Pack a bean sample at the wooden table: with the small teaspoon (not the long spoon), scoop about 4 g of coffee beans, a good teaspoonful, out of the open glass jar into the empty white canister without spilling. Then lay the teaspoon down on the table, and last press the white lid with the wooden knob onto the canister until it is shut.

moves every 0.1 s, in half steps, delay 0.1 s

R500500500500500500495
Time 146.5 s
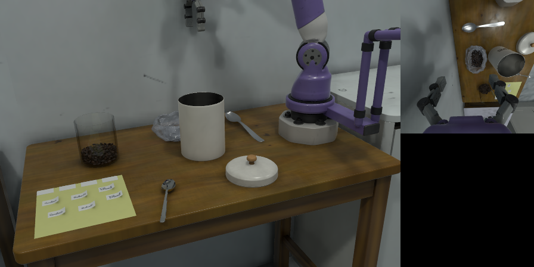C522 R497536514500600500534500406082

R485502489500510500500
R463506472500524500490
R453510460500532500500
R451512454500536500485
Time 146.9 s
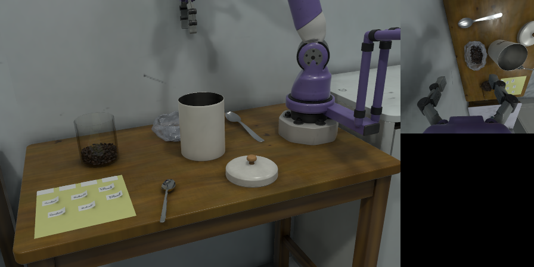C522 R491537510500600500522500402077

R453512450500536503500
R453514447500536503495
R456516443498536501500
R459518438498536501494
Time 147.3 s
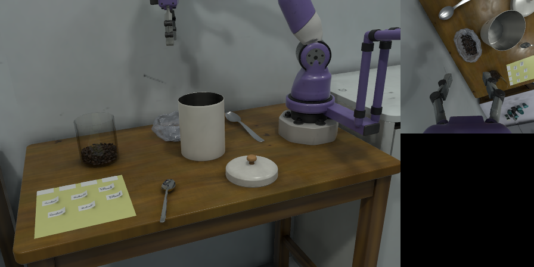C522 R481540499500600500494500400061

R463518436501536502500
R464518435501536502495
R468522432498536501500
R473526429498534501494
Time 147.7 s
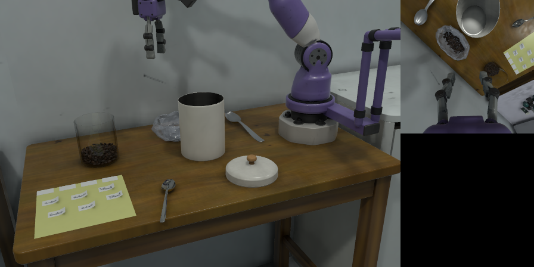C522 R473544485500600501467501406050

R476526427498534501500
R479526424498536501494
R485528423500536503500
R488532420500536503494
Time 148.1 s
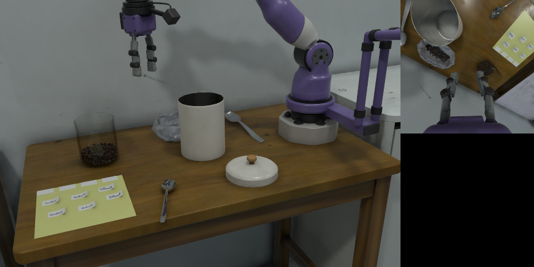C522 R468550468500600500443500418038

R493534420498536501500
R497534419498536501494
R503536420498536501500
R507538419498536501500
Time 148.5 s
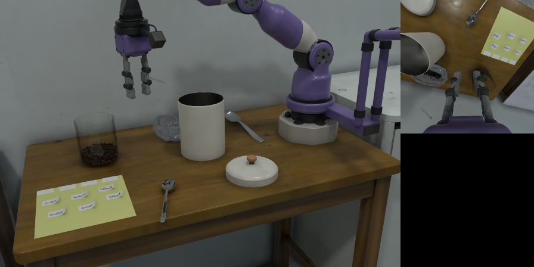C522 R467558451499600500423500437025

R512540419498536501500
R516542418498536501500
R520544420500536500500
R524544420500534500500
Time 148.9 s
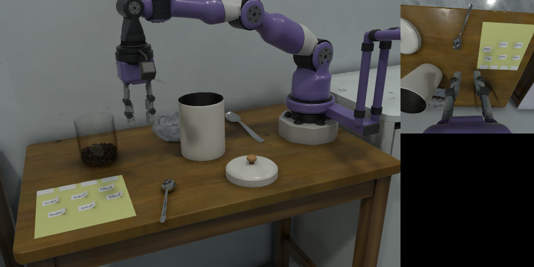C522 R471567433499600499408499460025

R528548422500534500500
R532552424500536500500
R534558430500534500500
R532564441500528500500
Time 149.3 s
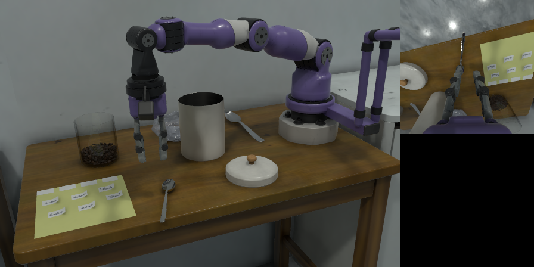C522 R478579417500600500401500486025

R523550460500518500500
R510526479500510500500
R501508492
hold
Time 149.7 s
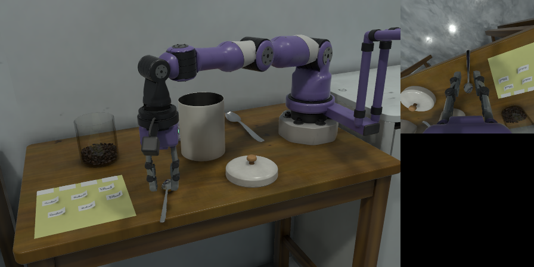C522 R482588409500600500400500498025

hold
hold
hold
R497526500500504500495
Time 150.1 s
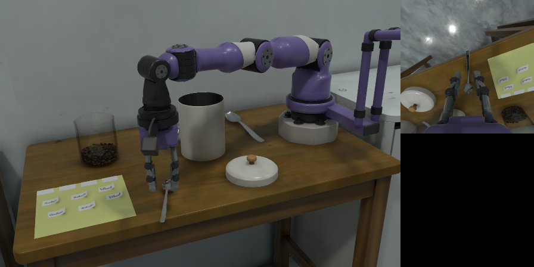C522 R482588409500600500400500498025

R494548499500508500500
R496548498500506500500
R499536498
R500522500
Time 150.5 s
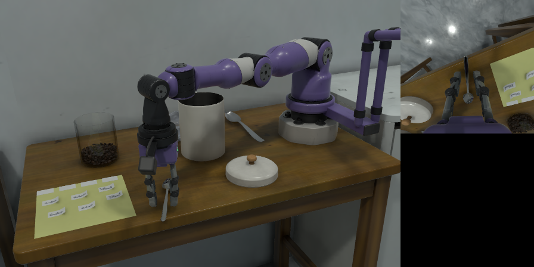C522 R481597409500600500400500502025

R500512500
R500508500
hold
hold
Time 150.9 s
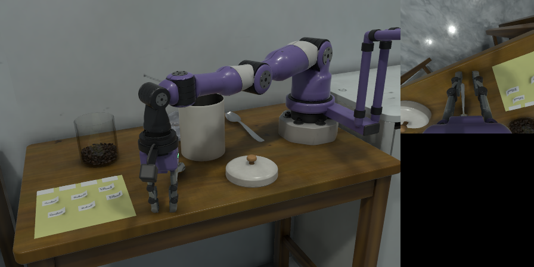C522 R481599409500600500400500502020

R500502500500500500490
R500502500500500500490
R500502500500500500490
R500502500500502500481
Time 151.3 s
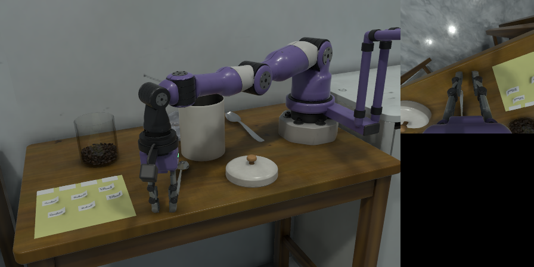C522 R481599409500600500400500502013

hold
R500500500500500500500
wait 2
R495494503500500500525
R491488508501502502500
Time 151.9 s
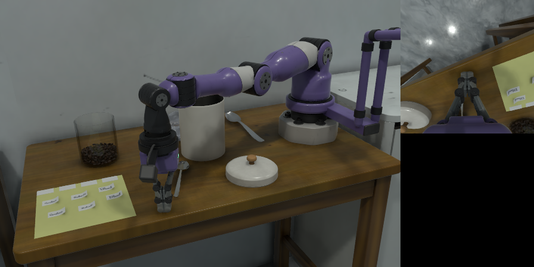C522 R481599409500600500400500503000

R491486511
R491486511501500502500
R492486513503500500500
R495484518
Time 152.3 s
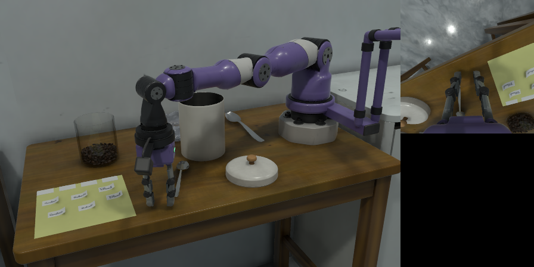C522 R479596411499600501400499504025

R501480529
R509476540498502501500
R521476548
R529480553502502499500
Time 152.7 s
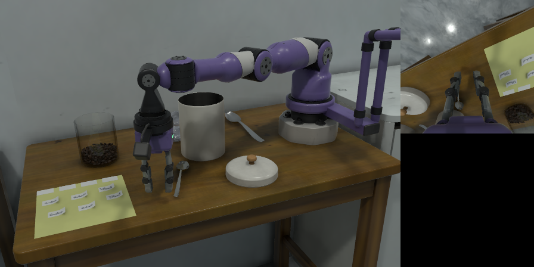C522 R479592417499600501400499504025

R534486549
R535488544500502497500
R530494533
R524498524
